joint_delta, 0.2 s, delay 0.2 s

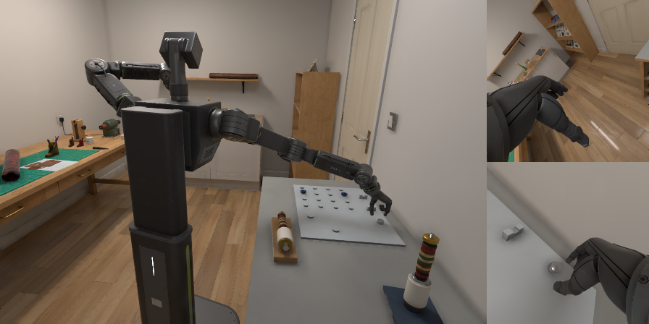R joints 62 29 104 56 -53 -43 -28, 367 -750 61, 0 1 -100, 33 -94 -1, 27, tips 13 12 105, 13 66 106, 6 37 62, -9 34 55, -18 33 50. L joints -8 121 30 125 98 -63 52, 443 265 433, 0 0 -100, -100 0 0, 81, tips 13 10 103, 18 -89 104, 3 -89 105, -11 -90 102, -24 -88 86. Torso joints 780. Base. Camera -818 -607 626, 88 35 -31, 38 -93 2

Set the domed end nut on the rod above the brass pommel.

R469547501381471538564499t500500500i500500500m500500499r500500500l500500499 L499501500499500500500500 B500500500
